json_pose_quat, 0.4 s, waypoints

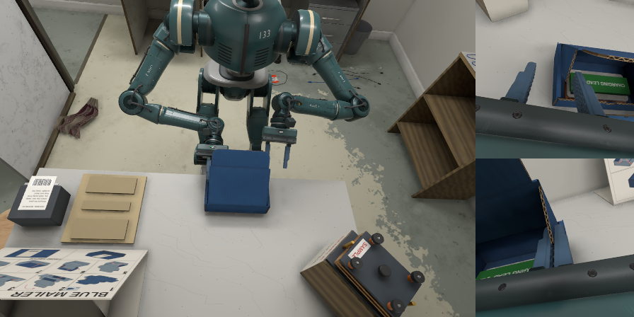R 513 -90 890, 100 -3 -5, -3 -100 -3, 2. L 472 128 936, 85 -5 -53, -9 -99 -5, 52. Base. Camera 921 -76 1687, -52 8 -85, 0 99 10
{"right": {"position": [0.513, -0.090, 0.890], "rotation": [0.002, -0.725, 0.023, -0.688], "gripper": 0.002}, "left": {"position": [0.472, 0.128, 0.936], "rotation": [0.001, 0.874, -0.050, 0.484], "gripper": 0.052}, "base": [0.000, 0.000, 0.000]}

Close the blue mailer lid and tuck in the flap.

{"right": {"rotation": [0.002, -0.723, 0.023, -0.690], "gripper": 0.000}, "left": {"position": [0.479, 0.129, 0.997], "rotation": [-0.009, 0.917, -0.290, 0.275]}}
